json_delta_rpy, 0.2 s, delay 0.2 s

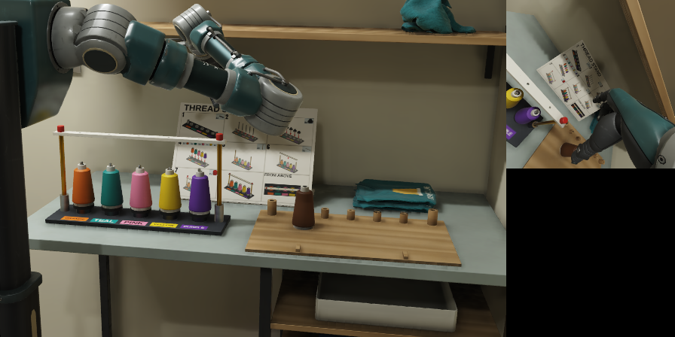R 516 -279 341, 9 -31 -95, 99 13 5, 72, tips 16 -13 123, 15 106 124, 6 43 74, -10 40 66, -22 39 60. Base. Camera -1100 -610 602, 96 14 -26, 15 -99 2

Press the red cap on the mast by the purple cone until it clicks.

{"arm": {"position": {"x": -7.7, "y": -0.1, "z": 9.3}, "grip": 0.75}}
